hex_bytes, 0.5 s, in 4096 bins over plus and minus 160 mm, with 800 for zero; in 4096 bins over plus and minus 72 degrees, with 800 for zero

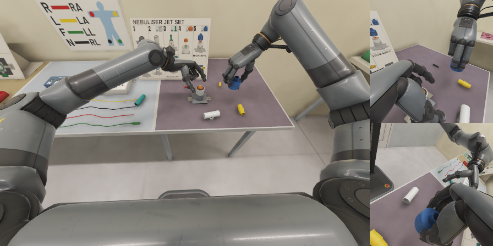R 214 332 445, 1 100 0, -96 1 -27, 40, tips 16 16 123, 26 73 125, 6 72 125, -14 43 56. L 54 342 440, 55 75 -38, -57 0 -82, 40, tips 17 -8 124, 27 -86 125, 6 -44 74, -13 -40 66. Base. Camera 483, 0 82 57, 100 0 0

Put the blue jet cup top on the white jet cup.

4C5C928018077FF62BBE18008008008008008008008008008008008004635A56E17B3A688318CB8008238018027F0801800800800801800811800800800
